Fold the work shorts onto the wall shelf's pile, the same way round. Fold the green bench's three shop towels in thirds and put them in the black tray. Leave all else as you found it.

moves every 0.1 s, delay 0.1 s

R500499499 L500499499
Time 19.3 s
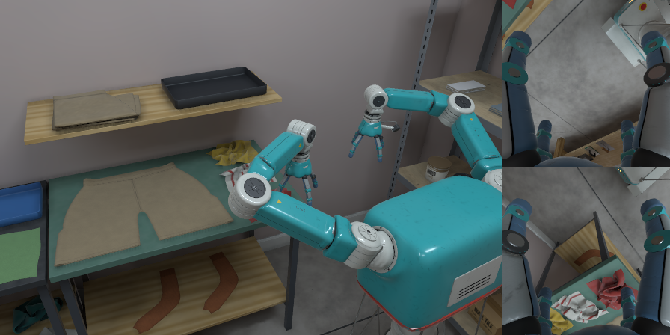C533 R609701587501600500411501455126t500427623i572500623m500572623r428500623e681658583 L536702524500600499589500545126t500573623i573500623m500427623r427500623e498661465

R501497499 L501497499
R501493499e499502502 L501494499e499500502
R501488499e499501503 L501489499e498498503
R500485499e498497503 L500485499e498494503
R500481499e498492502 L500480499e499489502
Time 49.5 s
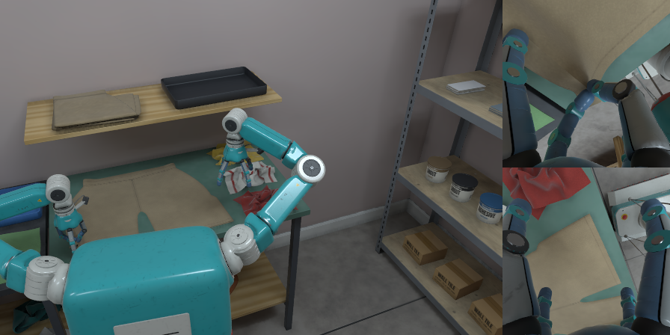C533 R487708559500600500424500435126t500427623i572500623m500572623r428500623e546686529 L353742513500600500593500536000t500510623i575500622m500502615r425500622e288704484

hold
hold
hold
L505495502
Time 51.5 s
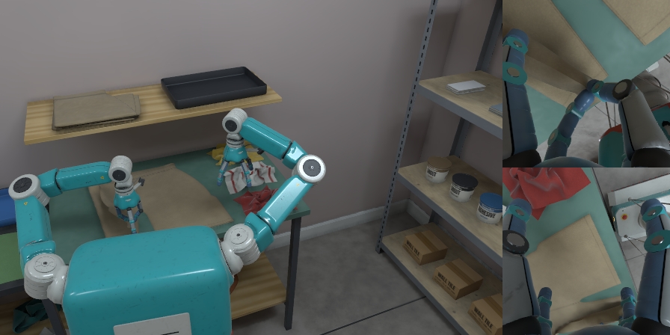C533 R487708559500600500424500435126t500427623i572500623m500572623r428500623e546686529 L396740535500600500593500536000t500510623i575500622m500502615r425500622e326698521

L502500500
hold
hold
hold
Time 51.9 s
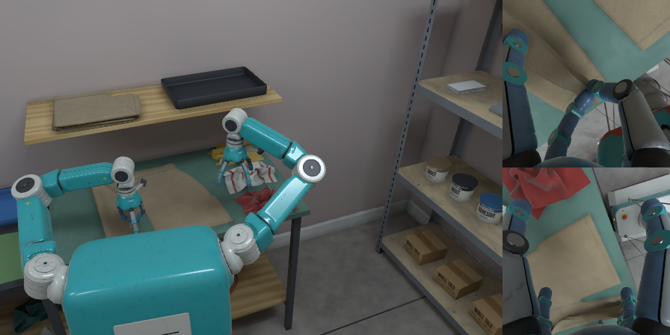C533 R487708559500600500424500435126t500427623i572500623m500572623r428500623e546686529 L397741536500600500593500536000t500510623i575500622m500502615r425500622e327698521

hold
hold
hold
hold
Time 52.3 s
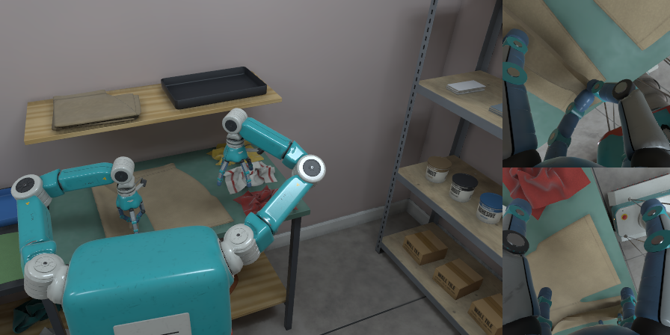C533 R487708559500600500424500435126t500427623i572500623m500572623r428500623e546686529 L397741536500600501593500536000t500510623i575500622m500502615r425500622e327698521

hold
hold
hold
L505507501
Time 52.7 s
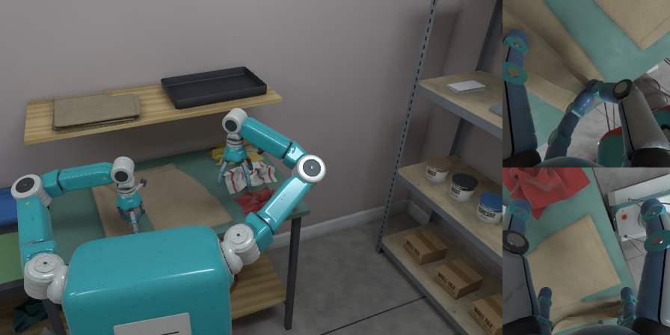C533 R487708559500600500424500435126t500427623i572500623m500572623r428500623e546686529 L397741536500600501593500536000t500510623i575500622m500502615r425500622e327698521

L509515503
L511518504
L511517505
L511517504
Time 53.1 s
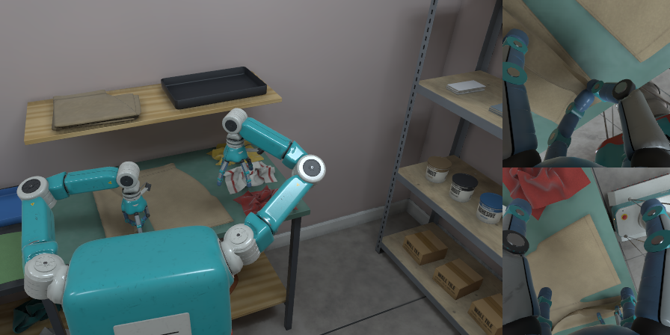C533 R487708559500600500424500435126t500427623i572500623m500572623r428500623e546686529 L401748538500600500593500536000t500510623i575500622m500502615r425500622e331703524

L509516504500500500500
L506510502
hold
hold
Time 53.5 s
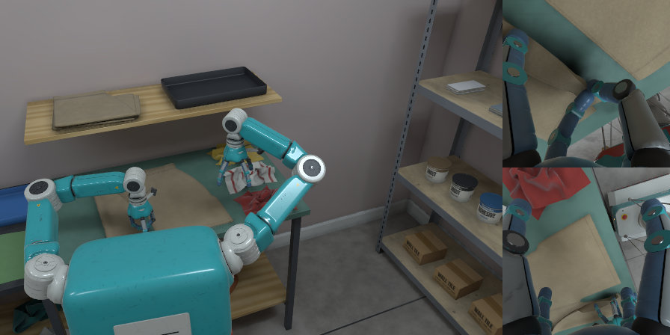C533 R487708559500600500424500435126t500427623i572500623m500572623r428500623e546686529 L403753539500600500593500536000t500510623i575500622m500502615r425500622e333705525

hold
hold
hold
Lt500475481i501500499m500520483r499500500
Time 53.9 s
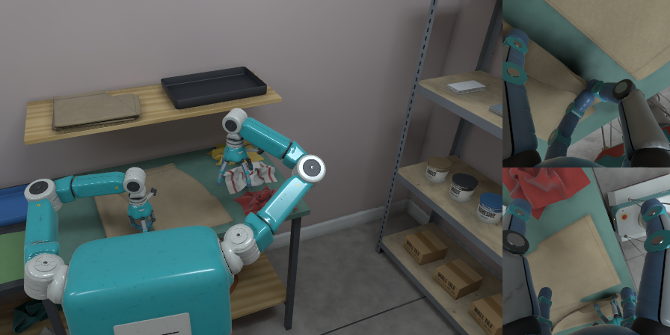C533 R487708559500600500424500435126t500427623i572500623m500572623r428500623e546686529 L403753539500600500593500536000t500510623i575500622m500502615r425500622e333705525

Lt500482488i508500496m500512492r493500496
Lt500498497i512500494m500493504r488500494
Lt500506500i516500491m500483507r482500489
Lt500507500i512500492m500480508r486500491
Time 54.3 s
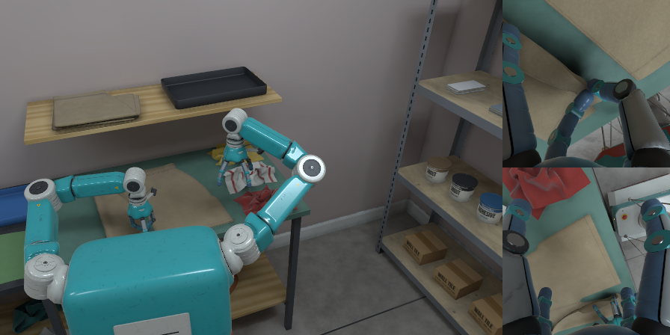C533 R487708559500600500424500435126t500427623i572500623m500572623r428500623e546686529 L403753539500600500593500536000t500511623i584500618m500500616r417500618e333705525

Lt500507501m500481507r491500493
Lt500503501i505500495m500492503r495500495
Li505500496m500498500
Lt500503500m500498499r497500497
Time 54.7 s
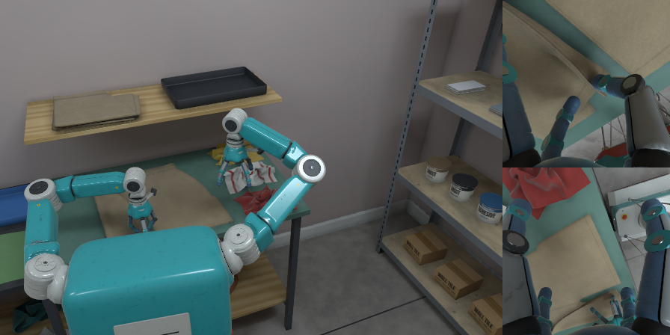C533 R487708559500600500424500435126t500427623i572500623m500572623r428500623e546686529 L403753539500600500593500536023t500517623i593500611m500481624r407500611e333705525

L502498500
L503497501t500505500m500495500
L505495501t500506500m500494500
L506493501t500506500m500494500
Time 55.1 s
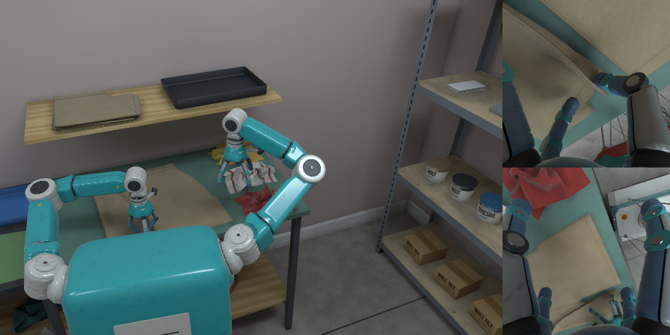C533 R487708559500600500424500435126t500427623i572500623m500572623r428500623e546686529 L405752540500600500593500536031t500522623i596500608m500478623r407500611e335705526

L507492501t500505500m500495500
L508490502
L508486504
L507482504
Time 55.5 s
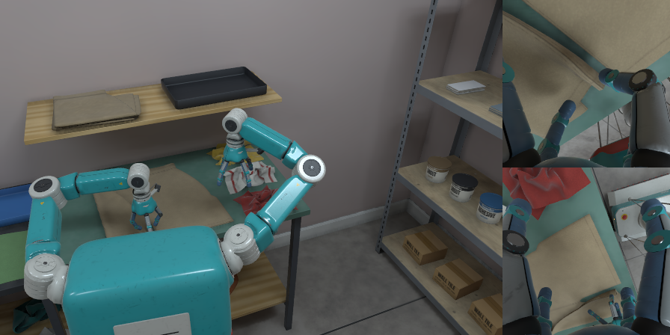C533 R487708559500600500424500435126t500427623i572500623m500572623r428500623e546686529 L408748541500600500593500536040t500527623i596500608m500473623r407500611e338702526

L505479503
L504476503
L503475502
L502477501
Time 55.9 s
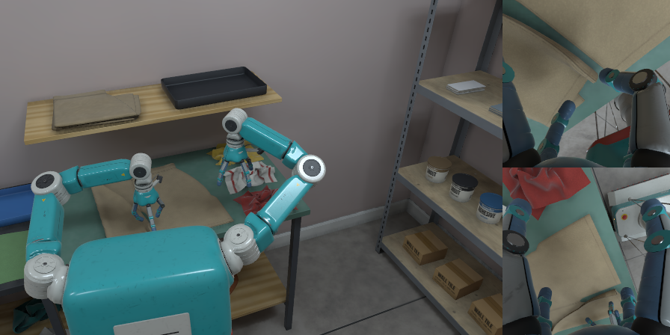C533 R487708559500600500424500435126t500427623i572500623m500572623r428500623e546686529 L410740543500600500593500536041t500527623i596500608m500473623r407500611e340699526

L501486499
hold
hold
L492500502
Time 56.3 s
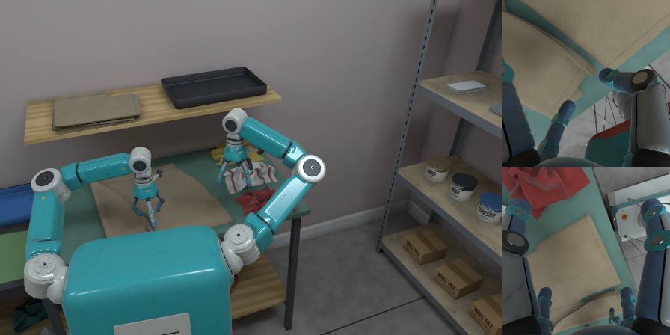C533 R487708559500600500424500435126t500427623i572500623m500572623r428500623e546686529 L410736543500600500593500536041t500527623i596500608m500473623r407500611e342695525

L483502505
L471503508
L462504511
L458505512
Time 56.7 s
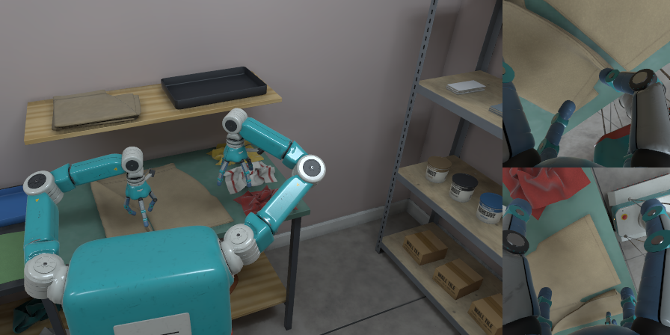C533 R487708559499600500424500435126t500427623i572500623m500572623r428500623e546686529 L398738546500600500593500536041t500527623i596500608m500473623r407500611e332698523

L458505512
L458504512
L457505512
L457505512
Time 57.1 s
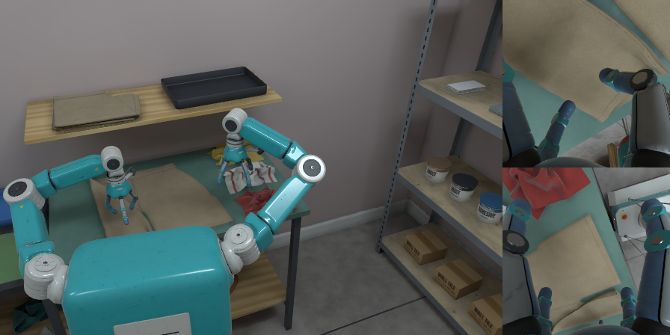C533 R487708559499600500424500435126t500427623i572500623m500572623r428500623e546686529 L382740551500600500593500536041t500527623i596500608m500473623r407500611e321700519

L457504512
L458504512
L460505512
L468503509
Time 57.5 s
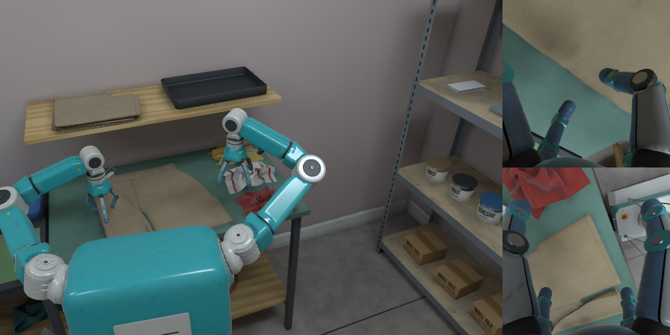C533 R487708559500600500424500435126t500427623i572500623m500572623r428500623e546686529 L361743558500600500593500536041t500527623i596500608m500473623r407500611e309704511

L478502506
L489500502
hold
hold
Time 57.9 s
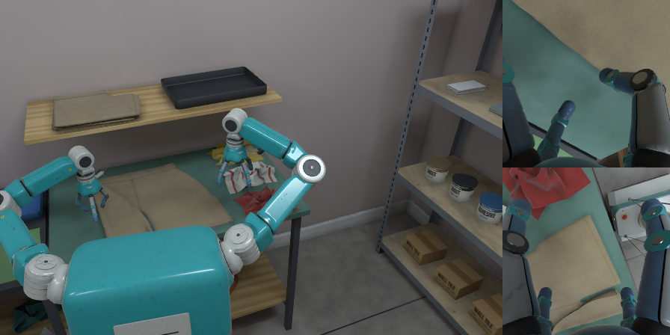C533 R487708559500600500424500435126t500427623i572500623m500572623r428500623e546686529 L355744559500600500593500536041t500527623i596500608m500473623r407500611e306705509

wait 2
L500498499 B500500499
R501499499 Le498495498 B500500497
R502499498 L499499498 B500500495
R504498497 L499499498500499500500 B500500493
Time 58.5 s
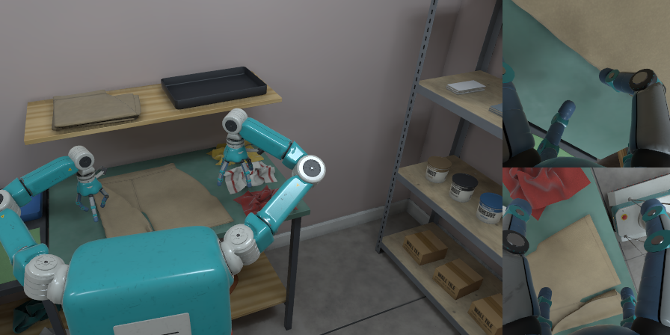C533 R487709559500600500424500435126t500427623i572500623m500572623r428500623e546686529 L355744559500600500593500536041t500527623i596500608m500473623r407500611e306704509

R504497496500501500500 L499498497 B500500492
R503498497 L497498497 B500499491
R503499498 L496499497500499500500 B500499489
R503499498500501500500 L495498495500498500500 B500499489
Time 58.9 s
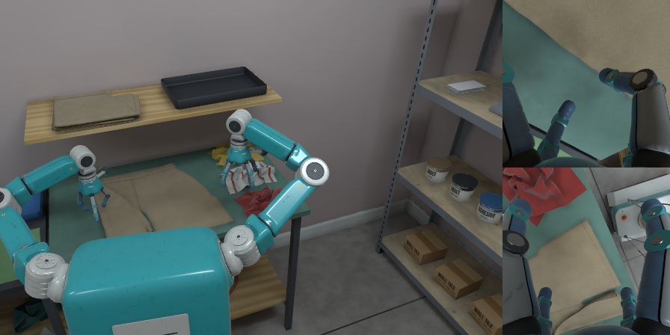C533 R491708557500600500422500438126t500427623i572500623m500572623r428500623e549686524 L356744560500600500594500534041t500527623i596500608m500473623r407500611e306704511

R503499498 L494498494500498500500 B500498488
R503499498 L493498494500498500500 B500498487
R503499498 L492499494500498500500 B500497486
R503498498 L491499493500498500500 B500496485
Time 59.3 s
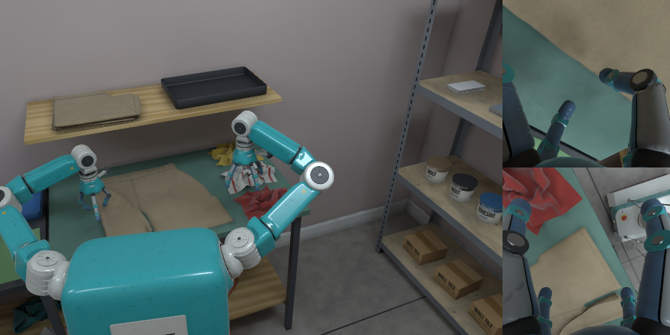C533 R495708554500600500419500441126t500427623i572500623m500572623r428500623e551686520 L357744561500600500594500534041t500527623i596500608m500473623r407500611e305703512

R503498498 L491499492500497500500 B500496484
R503499498500501500500 L490499492500497500500 B500495483
R503499498 L490498491500497500500 B500494482
R503498498 L489498491500497500500 B500494481
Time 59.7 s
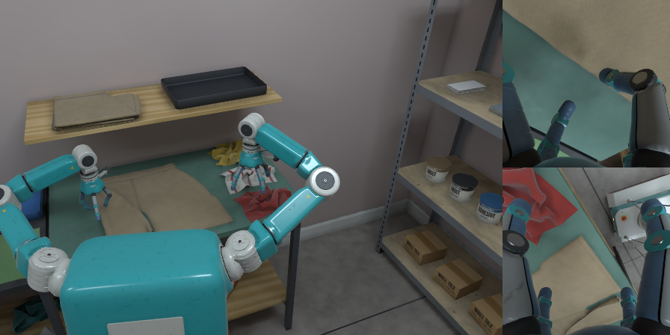C533 R501708550500600500416500446126t500427623i572500623m500572623r428500623e555687513 L358744561500600500594500533041t500527623i596500608m500473623r407500611e304703515

R504498498 L489498491500497500500 B501493480
R504499498 L488499490500496500500 B501492478
R504499498500501500500 L487499490500496500500 B501491479
R503499498 L486499489500496500500 B501490477
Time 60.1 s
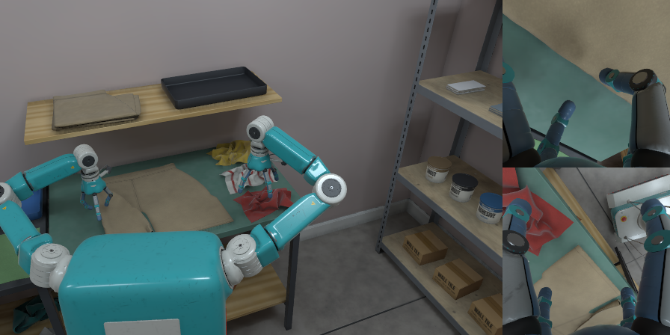C533 R507708545499600500413499451126t500427623i572500623m500572623r428500623e558687505 L358744561500600500594500533041t500527623i596500608m500473623r407500611e303703517

R503499498 L486498489500496500500 B502489477
R503499498 L485499489500496500500 B502488476
R503499499 L485499488500496500500 B502488476
R503498498 L484498487500495500500 B503487474
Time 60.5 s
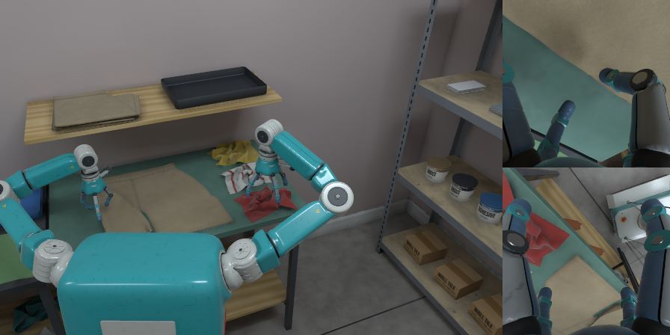C533 R514709539499600500409499458126t500427623i572500623m500572623r428500623e561687495 L358744561500600500595500532041t500527623i596500608m500473623r407500611e301703519

R504498497 L485498488500495500500 B503486474
L484500489500495500500 B503485476
R500499499 L482499486500495500500 B503484474
R502498499 L483498486500495500500 B503483476
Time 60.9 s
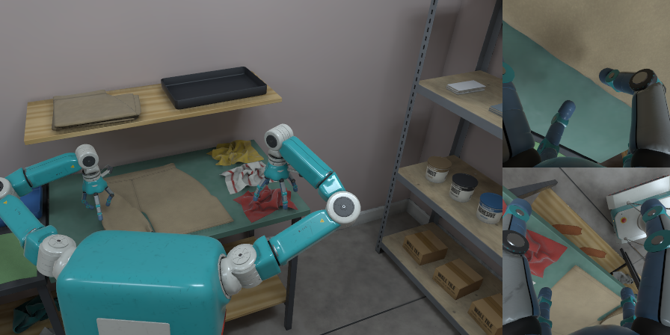C533 R521708531500600500406499465126t500427623i572500623m500572623r428500623e564687483 L360744562500600500595500532041t500527623i596500608m500473623r407500611e300702522

L482499486500495500500 B503482476
R502498499 L481499486500495500500 B503481476
R502499499 L482498486500495500500 B503480477
R502499499 L482499486500495500500 B503479476
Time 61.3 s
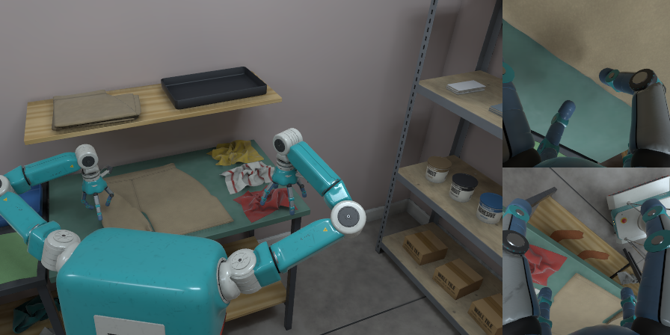C533 R528708524499600500404499473126t500427623i572500623m500572623r428500623e566687470 L359744562500600500595500532041t500527623i596500608m500473623r407500611e298699524

L483499487500495500500 B503478477
R502499499 L483499487500495500500 B502477477
L483498486500495500500 B502476477
R502498498 L483498486500496500500 B502476474
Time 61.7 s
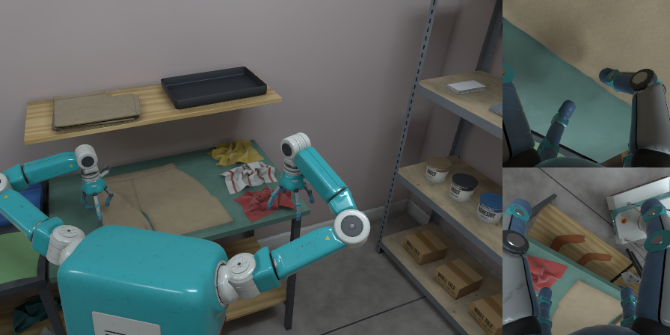C533 R532709518499600500402499479126t500427623i572500623m500572623r428500623e566688463 L359744562500600500594500533041t500527623i596500608m500473623r407500611e297698524

R503498498 L485499489500496501500 B502475477
R501499501 L484500488500495500500 B502474478
R500498499 L483498486500495500500 B502473479
R500499500 L483498487500496500500 B502472481
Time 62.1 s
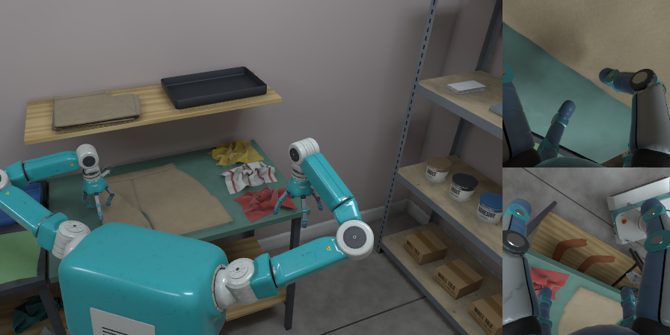C533 R537708510499600500401499487126t500427623i572500623m500572623r428500623e566688452 L359744562500600500595500532041t500527623i596500608m500473623r407500611e298695525

R500499500 L484499488500496500500 B502471481
R501499500 L485499488499496500500 B501471482
R501499500500499500500 L485499488500496500500 B501470483
R501498498 L486499488500496500500 B501469479
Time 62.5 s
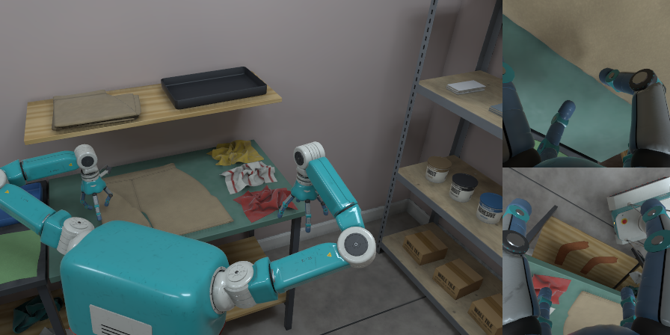C533 R540709506499600500400499491126t500427623i572500623m500572623r428500623e566688446 L358744562500600500594500533041t500527623i596500608m500473623r407500611e297692522

L489498491500497500500 B501469483
R501499502 L488499492500497500500 B501468485
L487499489500496500500 B500467485
L488498489500496500500 B500466487
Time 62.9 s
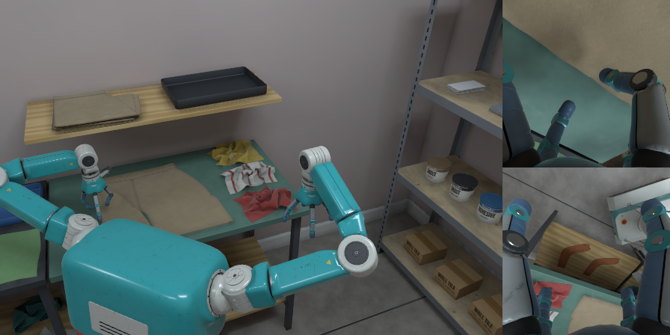C533 R543708500499600500400499496126t500427623i572500623m500572623r428500623e565688438 L358744561500600500594500533041t500527623i596500608m500473623r407500611e298689520

R500499500 L490499491500497500500 B500466484
R502500500 L492499494500498500500 B501466487
R500499501500499500500 L491499494500498500500 B501465490
R499498502 L490498492500497500500 B500464495
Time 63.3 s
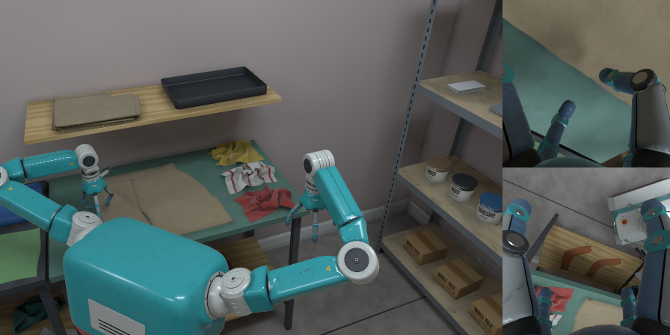C533 R546708495499600500400499501126t500427623i572500623m500572623r428500623e564688432 L359744562500600500595500533041t500527623i596500608m500473623r407500611e300687519

R498498505500498499500 L489499491500497500500 B499464496
L492499493500498500500 B500464493
R500499499500500500500 L497499497 B500464491
L499499498 B500464497
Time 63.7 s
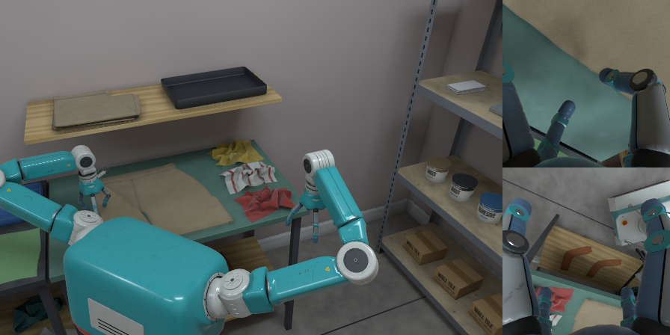C533 R546708494500600500400500501126t500427623i572500623m500572623r428500623e564688432 L357744561500600500594500534041t500527623i596500608m500473623r407500611e300686516

R498499502500499500500 L495498496500499500500 B499463499
L495498496500498500500
R499499501 L497499497
L500499499
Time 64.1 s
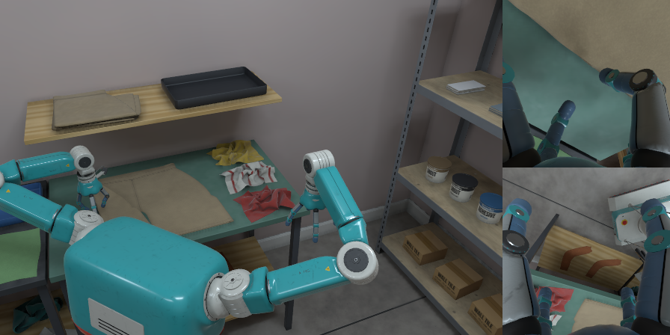C533 R546708495500600500400500500126t500427623i572500623m500572623r428500623e564688432 L356744559500600500593500536041t500527623i596500608m500473623r407500611e300686514

R500499499
hold
R499498499 L499499499
L498499499
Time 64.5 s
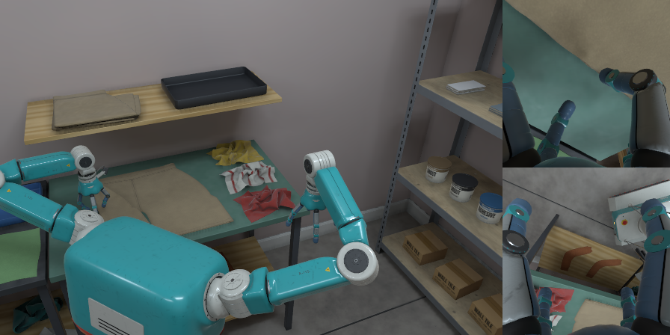C533 R546708495500600500400500500126t500427623i572500623m500572623r428500623e564688432 L356744560500600500593500535041t500527623i596500608m500473623r407500611e300686514

R500499501
hold
hold
L499500500 B500500500
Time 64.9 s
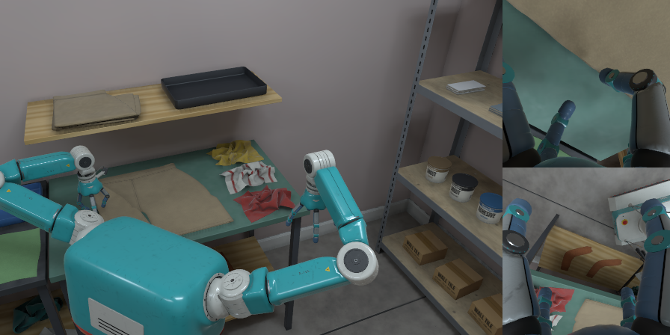C533 R546708495500600500400500500126t500427623i572500623m500572623r428500623e564688432 L356744560500600500594500535041t500527623i596500608m500473623r407500611e300686514

L496503505
L493507512
L489508522
L486506530
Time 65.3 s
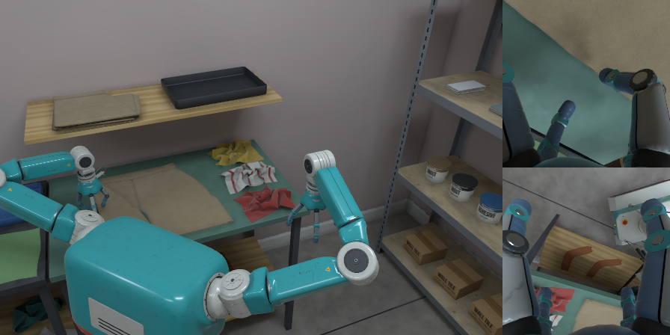C533 R546708495500600500400500500126t500427623i572500623m500572623r428500623e564688432 L353747565500600500594500535041t500527623i596500608m500473623r407500611e301686516

L485503534
L485501535
L485500535
L485499535
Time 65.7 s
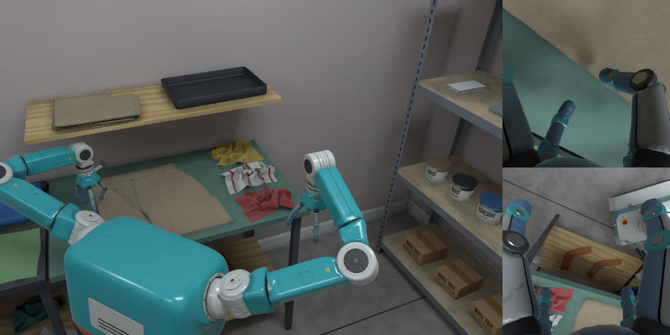C533 R546708495500600500400500500126t500427623i572500623m500572623r428500623e564688432 L347748581500600500594500535041t500527623i596500608m500473623r407500611e302687524

L485498536
L486499534
L488499528
L491498519
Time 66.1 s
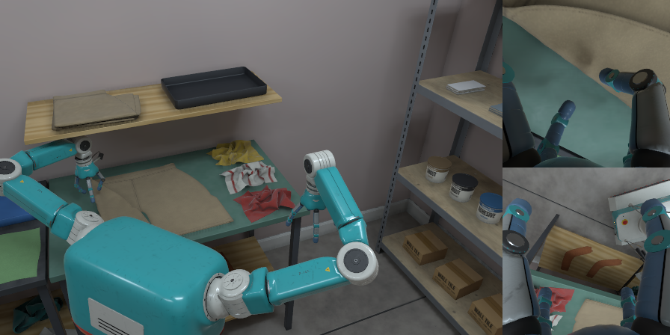C533 R546708495500600500400500500126t500427623i572500623m500572623r428500623e564688432 L341748594500600500594500535041t500527623i596500608m500473623r407500611e304690531

L496498509
hold
L500499500
hold
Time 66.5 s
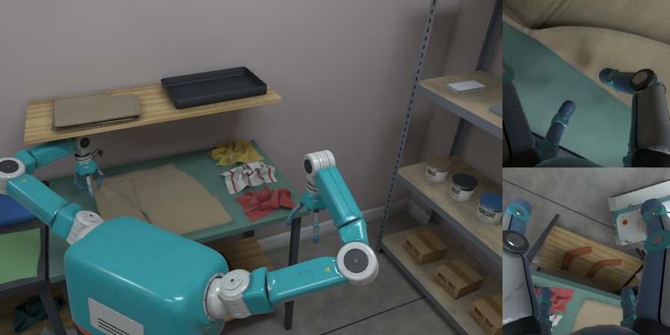C533 R546708495500600500400500500126t500427623i572500623m500572623r428500623e564688432 L340748598500600500594500535041t500527623i596500608m500473623r407500611e305691535

L499499501
L494498512500504500500
L490498523500508500500
L488499529500510500500
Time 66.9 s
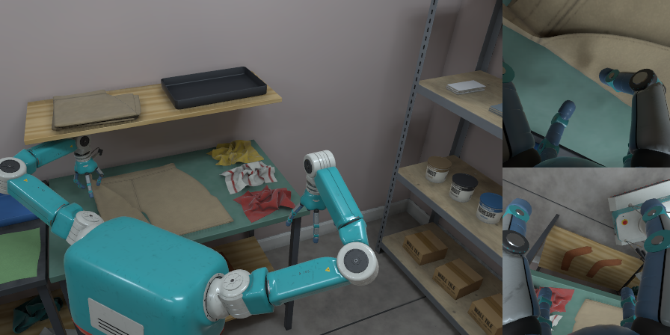C533 R546708495500600500400500500126t500427623i572500623m500572623r428500623e564688432 L338748603500600500595500530041t500527623i596500608m500473623r407500611e306693538

L488499529500510500500
L488499529501509500500
L488499527501509500500
L493499516
